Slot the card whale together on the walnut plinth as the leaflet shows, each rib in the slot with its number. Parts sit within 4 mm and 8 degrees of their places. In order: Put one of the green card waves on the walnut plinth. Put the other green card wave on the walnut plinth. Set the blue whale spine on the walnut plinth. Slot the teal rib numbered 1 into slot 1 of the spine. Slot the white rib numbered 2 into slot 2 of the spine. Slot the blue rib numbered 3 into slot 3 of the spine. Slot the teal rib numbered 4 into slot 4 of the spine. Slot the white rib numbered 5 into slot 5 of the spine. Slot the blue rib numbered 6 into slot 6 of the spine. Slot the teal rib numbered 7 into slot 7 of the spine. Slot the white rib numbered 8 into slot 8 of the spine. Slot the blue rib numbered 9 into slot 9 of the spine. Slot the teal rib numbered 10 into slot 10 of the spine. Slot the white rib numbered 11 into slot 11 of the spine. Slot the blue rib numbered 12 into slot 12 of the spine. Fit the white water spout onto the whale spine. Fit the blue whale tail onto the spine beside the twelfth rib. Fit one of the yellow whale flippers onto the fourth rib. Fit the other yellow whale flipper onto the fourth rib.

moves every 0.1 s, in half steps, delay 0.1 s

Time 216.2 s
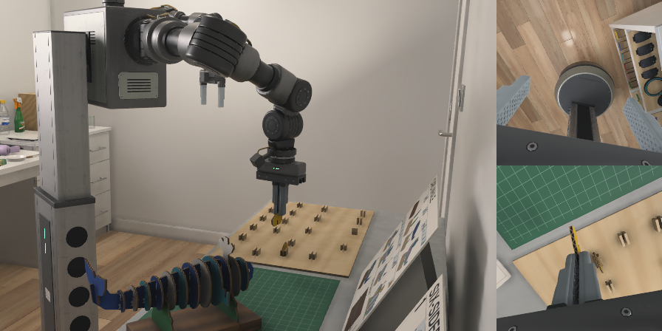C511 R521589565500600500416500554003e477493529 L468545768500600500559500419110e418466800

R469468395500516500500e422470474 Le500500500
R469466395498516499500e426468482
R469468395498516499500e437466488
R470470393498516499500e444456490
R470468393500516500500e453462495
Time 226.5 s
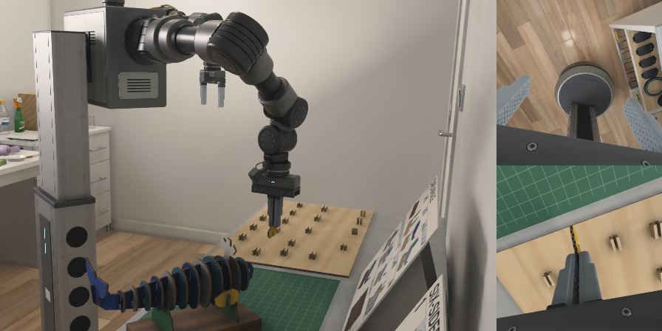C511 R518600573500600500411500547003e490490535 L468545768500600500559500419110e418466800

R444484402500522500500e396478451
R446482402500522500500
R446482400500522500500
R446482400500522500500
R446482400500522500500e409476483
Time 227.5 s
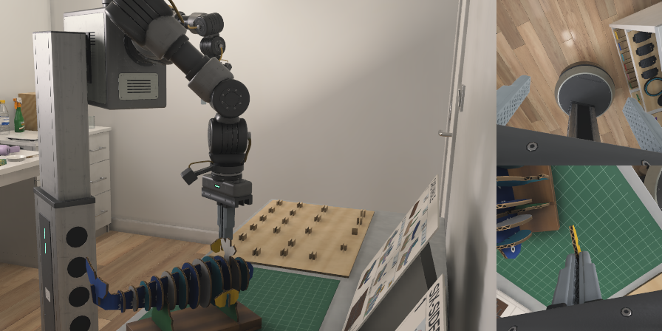C511 R489591520500600500437500578003e446477524 L468545768500600500559500419110e418467800

R451486410499520502500e462496500
R466504438499514502500
R485522470
R498518493498502499500
R500506500
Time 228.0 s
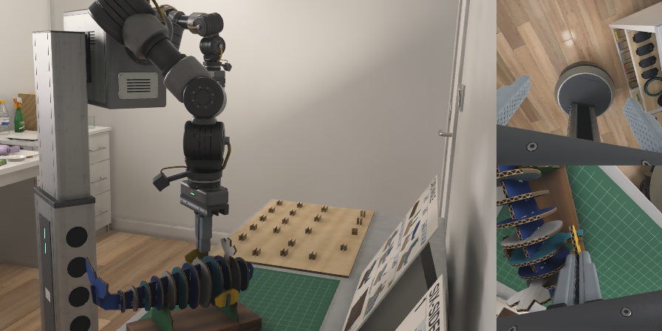C511 R482592506500600500445500584003e441479524 L468545768500600500559500419110e418467800

R499500502
hold
R498500499
R498506499
R496514499
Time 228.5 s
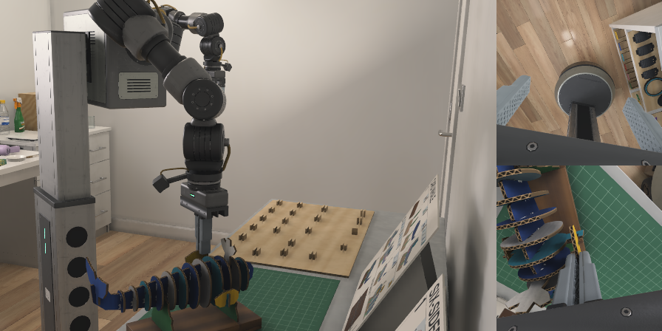C511 R482593507500600499445501584003e441479524 L468545768500600500559500419110e418466800

R497518501
R500518500
R500524500
R500528500
R500528500
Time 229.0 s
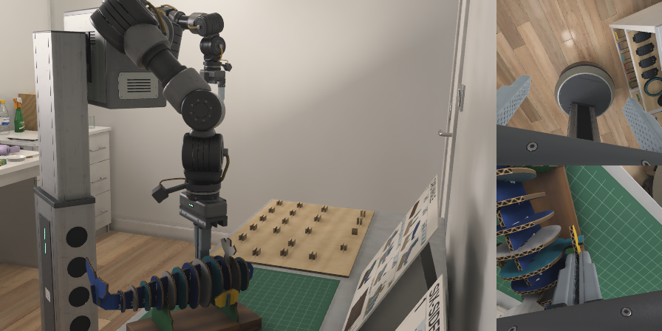C511 R481599507500600499445501584003e442484523 L468545768500600500559500419110e418467800

R500524500
R500514500
hold
hold
hold
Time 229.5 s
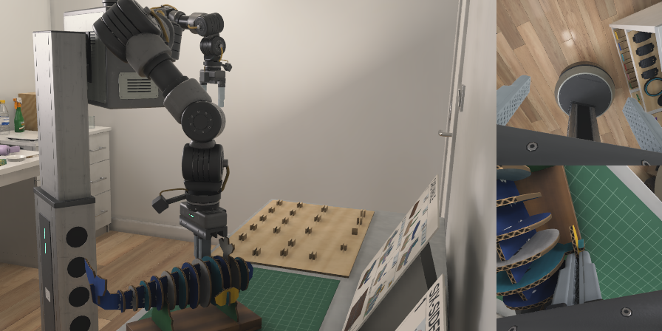C511 R481602507500600499445501584003e443486523 L468545768500600500559500419110e418467800

R499498502502498501500
R500500500502498501510
R500500500500500500508
hold
hold
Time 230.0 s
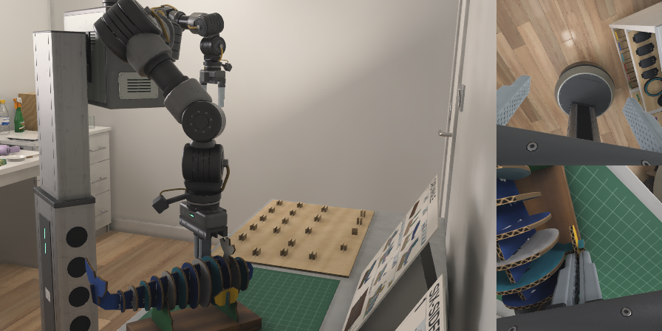C511 R481602507500600500445500583011e443486523 L468545768500600500559500419110e418467800

hold
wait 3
R500500500500500500489
hold
hold
hold
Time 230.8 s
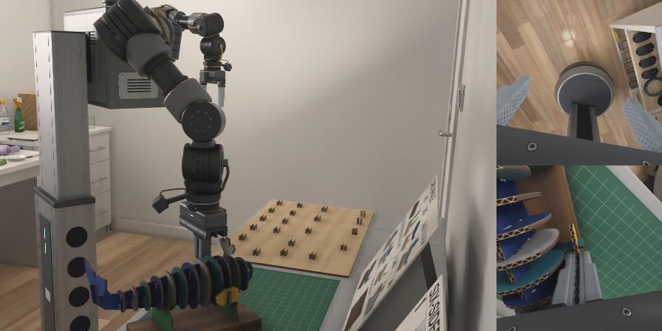C511 R481602507500600500445500583003e443486523 L468545768500600500559500419110e418467800

hold
R501500503
R503500503
R505500504
R505498504500500500510
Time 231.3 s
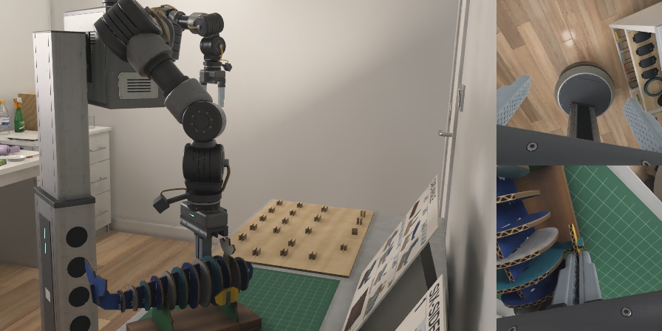C511 R482602507500600500445500583003e443486523 L468545768500600500559500419110e418467800

R504498501500500500508
R500500500
hold
hold
hold
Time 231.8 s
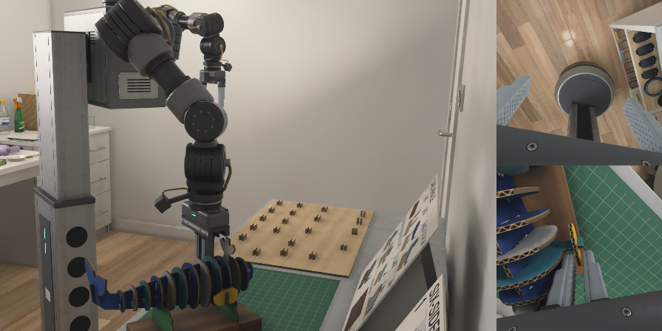C511 R482602507500600500445500583011e444486523 L468545768500600500559500419110e418467800

hold
hold
R497484503
R495466509
R492450512
R493442515
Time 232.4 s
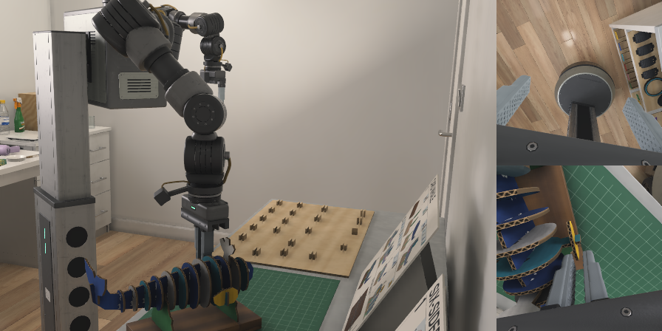C511 R482596509500600500445500583011e441481523 L468545768500600500559500419110e418467800

R503432524
R519428540500500500540
R534446564502500501540
R544470584502500501540
R552484597500500500540e534502499
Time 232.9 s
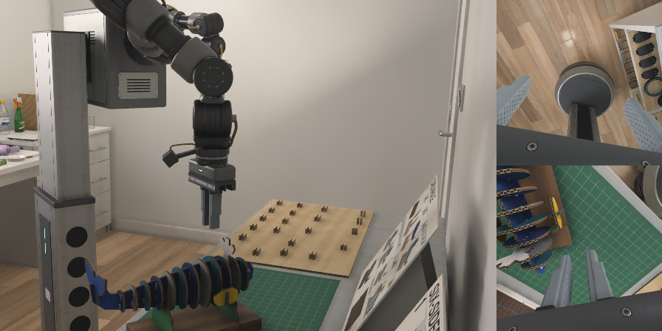C511 R487581522500600500445500583032e442470525 L468545768500600500559500419110e418467800

R552488597500500500528
R551490595
R547492589
R536492571
R524494548
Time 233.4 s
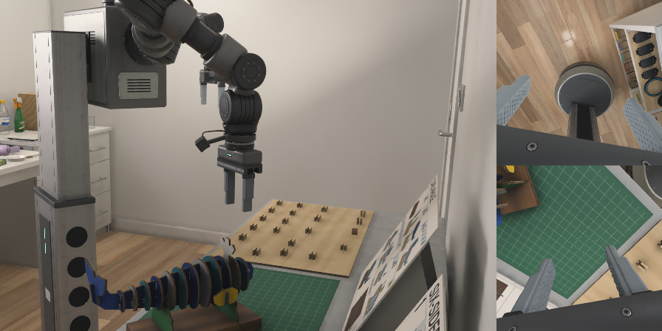C511 R500578545500600499445501583060e455472525 L468545768500600500559500419110e418466800

R512498523
hold
R500500500
hold
hold
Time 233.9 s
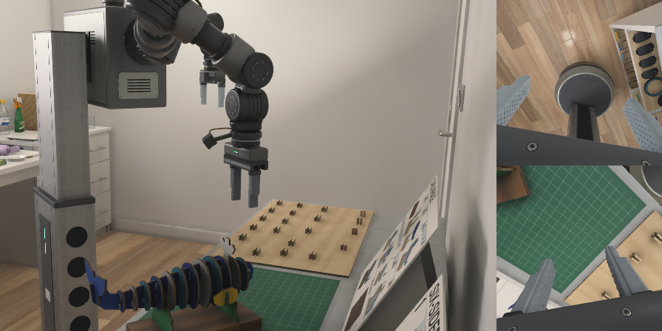C511 R501578548500600500445500583060e458472526 L468545768500600500559500419110e418466800

hold
hold
hold
hold
hold
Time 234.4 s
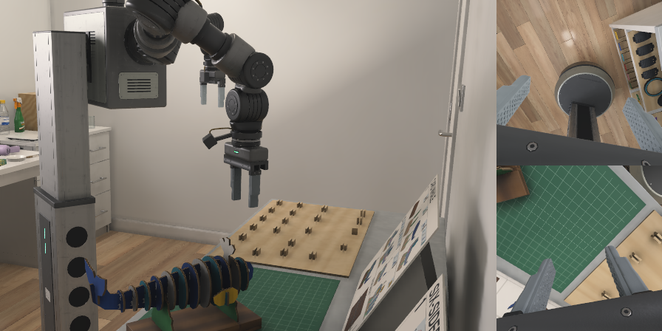C511 R501578548500600500445500583060e458472526 L468545768500600500559500419110e418467800

hold
hold
hold
hold
hold
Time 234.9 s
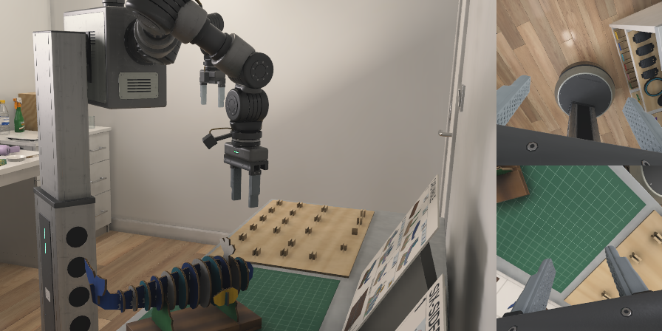C511 R501578548500600500445500583060e458472526 L468545768500600500559500419110e418467800

done
